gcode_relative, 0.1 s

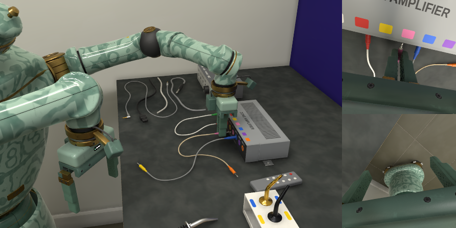R 555 -60 101, 0 0 -100, 0 -100 0, 110. L 665 356 40, 0 0 -100, 63 -78 0, 6. Camera 975 -460 574, -44 76 -48, 87 49 -3

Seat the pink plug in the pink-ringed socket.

T2 G91 G1 X1.6 Y1.4 Z-0.2 A0.0 B0.0 C0.0 S0.1
